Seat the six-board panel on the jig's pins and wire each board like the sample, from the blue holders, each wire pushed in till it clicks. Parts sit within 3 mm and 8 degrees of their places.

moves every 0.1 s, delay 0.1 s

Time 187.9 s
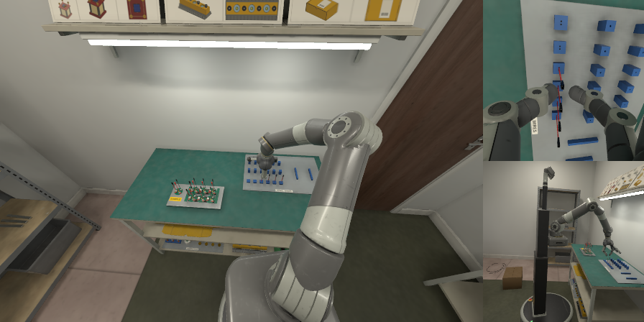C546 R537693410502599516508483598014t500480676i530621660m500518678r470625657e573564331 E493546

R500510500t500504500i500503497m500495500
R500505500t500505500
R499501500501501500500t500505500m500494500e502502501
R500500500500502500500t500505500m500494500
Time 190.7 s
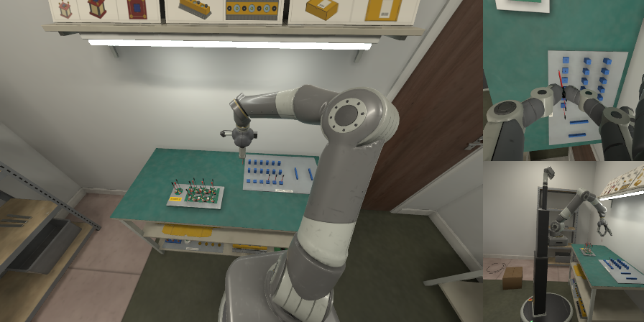C546 R500640399502599515509485598000t500487675i530608671m500510678r470594677e555540313 E493546

R452493484
R452496484499499500500
R452498484e481505510
R452502484
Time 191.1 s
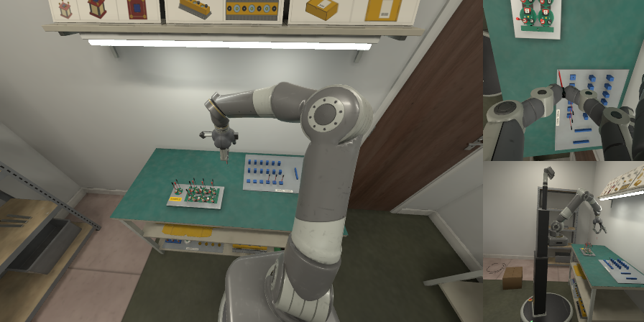C546 R479638392502599513508486599000t500487675i530608671m500510678r470594677e545541316 E493546

R453506485499500501500
R453511485
R455517485
R459524486e477515517
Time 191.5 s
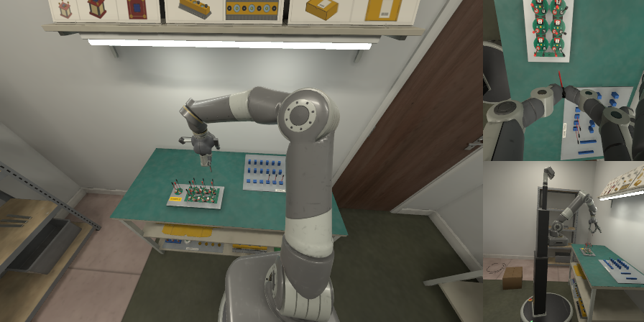C546 R458643385502599512509488599000t500487675i530608671m500510678r470594677e534545322 E493546

R463531488
R469537490
R475542492499499501500
R482545494
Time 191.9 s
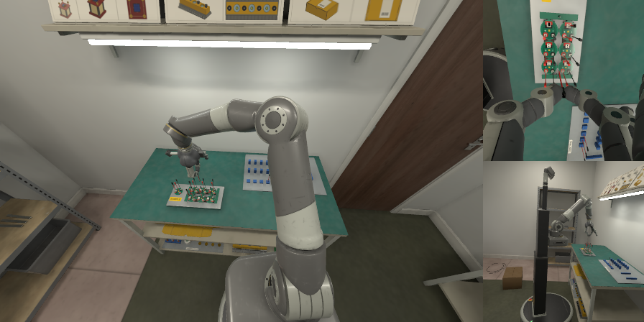C546 R445657381502599512508488599000t500487675i530608671m500510678r470594677e526551328 E493546

R487547496500500501500e487523518
R492547497e490523517
R496543498500500501500e491520514
R499526499e495512508
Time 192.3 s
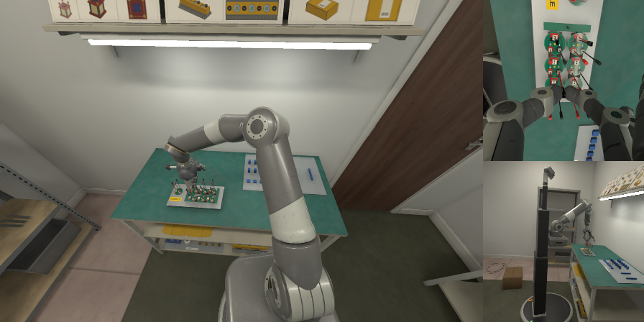C546 R439678379502599511508489599000t500487675i530608671m500510678r470594677e519561336 E493546

R500508499
hold
hold
R501500501
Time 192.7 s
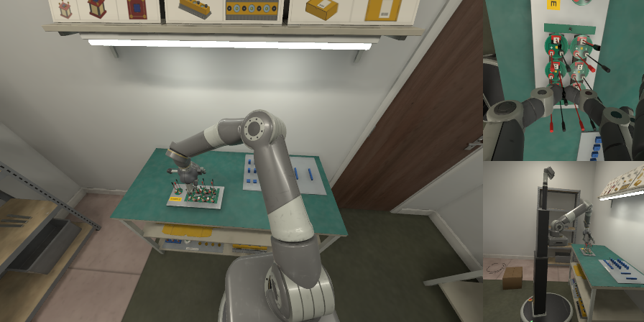C546 R439682379501599511508489599000t500487675i530608671m500510678r470594677e518564338 E493546

hold
hold
R501500501
R501500501
hold
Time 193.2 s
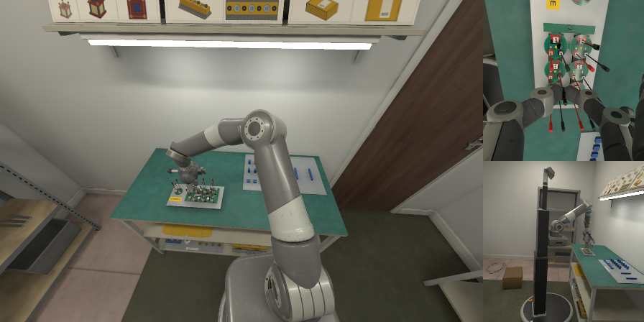C546 R439682379501599511508489599000t500487675i530608671m500510678r470594677e518564338 E493546

hold
R500507499
R500514499
R500511500
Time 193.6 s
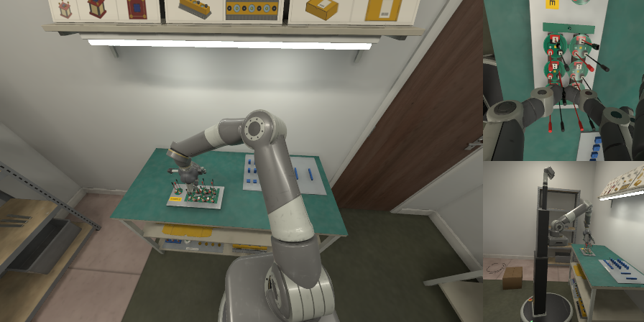C546 R439684379501599511508489599000t500487675i530608671m500510678r470594677e517566339 E493546

hold
hold
hold
hold
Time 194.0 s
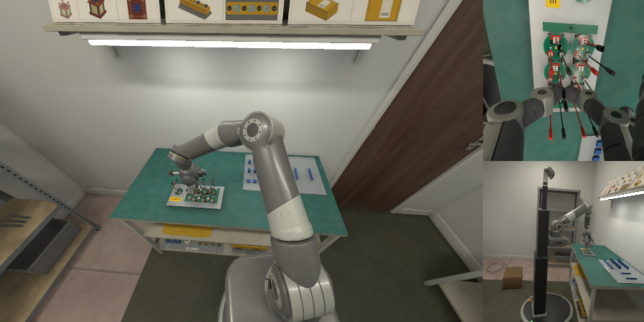C546 R439686379501599511508489599000t500487675i530608671m500510678r470594677e517566339 E493546

hold
hold
R499500499
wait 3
R500502498
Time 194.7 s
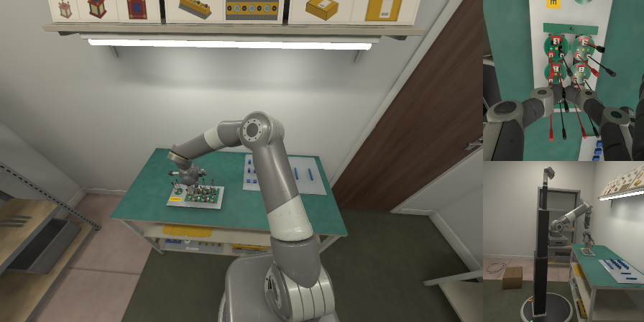C546 R439686379501599511508489599000t500487675i530608671m500510678r470594677e517566339 E493546

R500504495
R500505496
R500504499
R500503500
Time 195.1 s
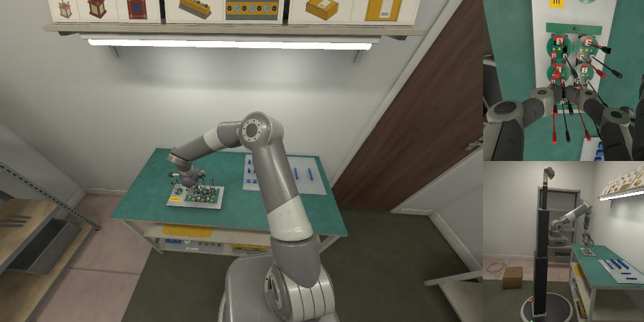C546 R439688378501599511508489599000t500487675i530608671m500510678r470594677e517566340 E493546

R500504500
R500505500
R500505500
hold
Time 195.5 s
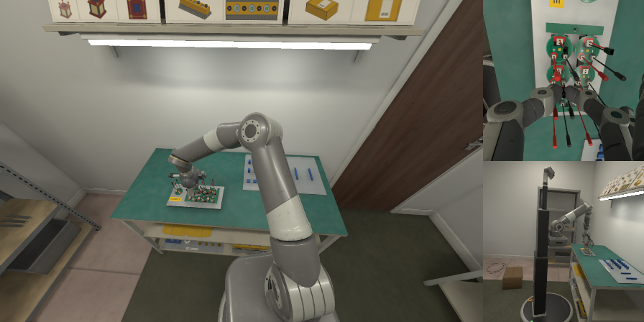C546 R439690378501599511508489599000t500487675i530608671m500510678r470594677e516567340 E493546

hold
hold
R500501500t500516492i500501499m500474486r500502499
R500503500t500521489m500467481
R500505500t500522489m500466480r500501499
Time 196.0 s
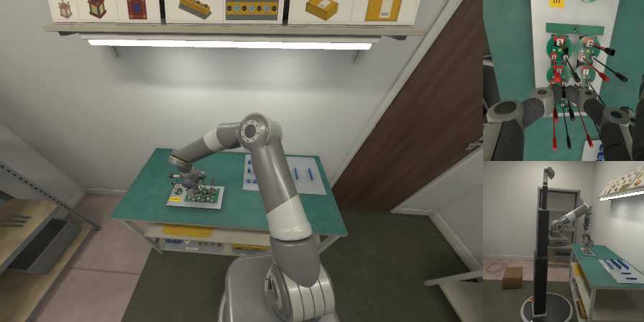C546 R439690378501599511508489599000t500487675i530607671m500510678r470594676e516568340 E493546

R500507500
R501509500i500503498r500499500
R501511500
R501511500
